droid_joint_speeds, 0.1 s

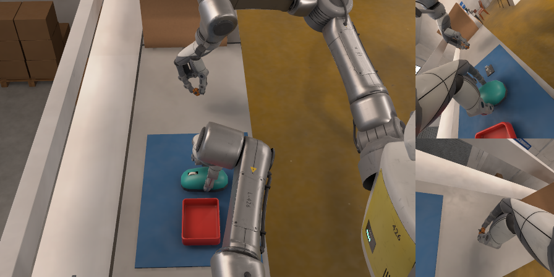R joints -36 120 55 92 -81 88 -126, 496 -465 68, -18 14 -97, 77 -60 -23, 7, tips 16 35 134, 17 68 135, 7 48 70, -11 45 62. L joints 100 31 -63 112 89 -61 15, 490 -189 29, 14 -3 -99, 0 100 -3, 33, tips 13 -16 134, 18 -80 135, 7 -48 68, -12 -47 60. Torso joints 589. Camera 549 620 891, -5 -73 -68, -100 8 -1

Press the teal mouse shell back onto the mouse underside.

[0.00, 0.00, 0.00, 0.00, 0.00, 0.00, 0.00, 1.00, 0.000, 0.000, 0.000, 0.000, 0.000, 0.000, 0.000, 0.000, 0.000, 0.000, 0.000, 0.000, 0.00, 0.00, 0.00, 0.00, 0.00, 0.00, 0.00, 0.83, 0.000, 0.000, 0.000, 0.000, 0.000, 0.000, 0.000, 0.000, 0.000, 0.000, 0.000, 0.000, 0.000]
